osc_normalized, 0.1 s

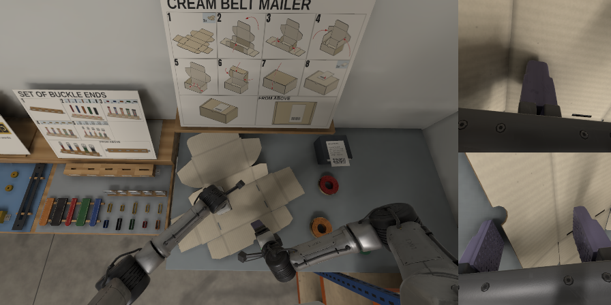R 194 -124 38, 51 15 -84, 81 23 53, 80. L 336 -4 18, 5 -19 -98, -96 -27 0, 0. Base. Head -8 69. Camera 215 -8 887, 36 -5 -93, -14 -99 0

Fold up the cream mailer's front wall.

[0.035, 0.009, 0.066, 0.026, -0.080, 0.001, -0.71, 0.000, 0.000, 0.000, 0.000, 0.000, 0.000, 1.00, 0.000, 0.000, 0.000, 0.000, 0.000]
